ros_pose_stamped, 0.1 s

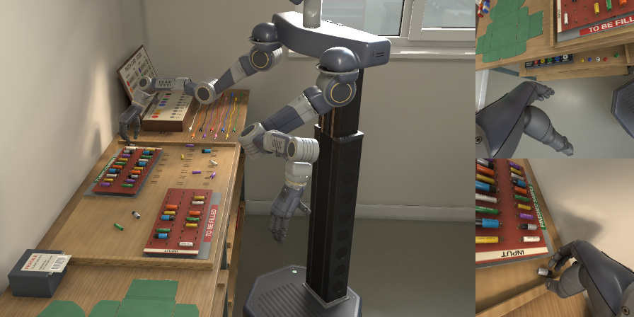R 512 -614 54, -1 0 -100, 98 22 -1, 21, tips 15 29 125, 24 65 126, 6 65 126, -10 41 66, -22 39 59. L 342 379 134, -42 0 -91, -91 0 42, 96, tips 15 12 123, 21 -106 124, 4 -106 125, -13 -107 122, -28 -104 102. Base. Camera 1062 1412 965, -42 -79 -44, -88 47 -1
right_pose: {position: {x: 0.5118, y: -0.6136, z: 0.0541}, orientation: {x: -0.626, y: -0.780, z: 0.001, w: 0.003}}
right_gripper: {position: 0.0210}
right_thumb: {thumb_x: 0.0148, thumb_y: 0.0288, thumb_z: 0.1245}
right_index: {index_x: 0.0241, index_y: 0.0651, index_z: 0.1257}
right_middle: {middle_x: 0.0060, middle_y: 0.0646, middle_z: 0.1257}
right_ring: {ring_x: -0.0096, ring_y: 0.0406, ring_z: 0.0655}
right_little: {little_x: -0.0215, little_y: 0.0393, little_z: 0.0593}
left_pose: {position: {x: 0.3422, y: 0.3791, z: 0.1343}, orientation: {x: 0.691, y: -0.690, z: -0.154, w: 0.153}}
left_gripper: {position: 0.0960}
left_thumb: {thumb_x: 0.0150, thumb_y: 0.0120, thumb_z: 0.1231}
left_index: {index_x: 0.0211, index_y: -0.1057, index_z: 0.1242}
left_middle: {middle_x: 0.0040, middle_y: -0.1062, middle_z: 0.1253}
left_ring: {ring_x: -0.0126, ring_y: -0.1069, ring_z: 0.1215}
left_little: {little_x: -0.0281, little_y: -0.1044, little_z: 0.1022}
base: {forward: 0.0000, left: 0.0000, turn_left: 0.000}

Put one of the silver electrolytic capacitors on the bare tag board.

right_pose: {position: {x: 0.5125, y: -0.6120, z: 0.0538}, orientation: {x: -0.626, y: -0.780, z: 0.002, w: 0.003}}
right_gripper: {position: 0.0211}
right_thumb: {thumb_x: 0.0149, thumb_y: 0.0283, thumb_z: 0.1245}
right_index: {index_x: 0.0240, index_y: 0.0646, index_z: 0.1258}
right_middle: {middle_x: 0.0060, middle_y: 0.0642, middle_z: 0.1257}
right_little: {little_x: -0.0213, little_y: 0.0394, little_z: 0.0593}
left_pose: {position: {x: 0.3421, y: 0.3789, z: 0.1344}, orientation: {x: 0.691, y: -0.690, z: -0.154, w: 0.153}}
